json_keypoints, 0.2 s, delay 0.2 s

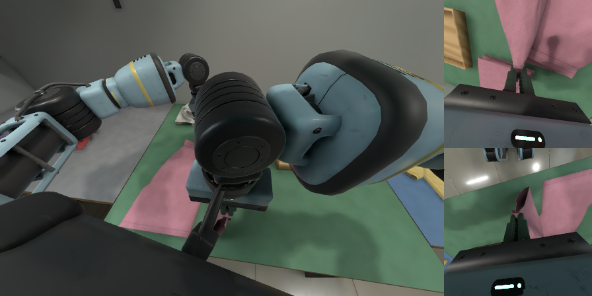R 310 43 190, 0 0 -100, -16 99 0, 3. L 604 163 125, 5 -29 -96, -15 94 -29, 8. Base. Head 17 49. Camera 209 23 484, 63 19 -75, 29 -96 0
{"right": {"points": [309.8, 43.0, 309.9, 312.0, 31.3, 189.9, 308.3, 54.4, 189.9]}, "left": {"points": [597.6, 197.1, 239.8, 601.8, 176.1, 120.9, 606.0, 149.5, 129.1]}, "base": [0.0, 0.0, 0.000], "head": [0.299, 0.849]}

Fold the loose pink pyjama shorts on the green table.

{"right": {"points": [316.4, 17.7, 309.6, 318.1, 7.0, 189.7, 314.8, 27.9, 189.6]}, "left": {"points": [604.5, 170.9, 238.9, 608.7, 150.0, 119.9, 613.0, 123.2, 128.2]}, "base": [-6.5, 23.6, 0.000], "head": [0.297, 0.849]}
